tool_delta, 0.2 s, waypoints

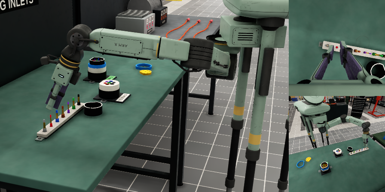R -289 511 1284, -40 91 5, 13 0 99, 18. Base. Camera 1460, 1 35 94, 100 -2 0

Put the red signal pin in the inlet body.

R497501504500500499500
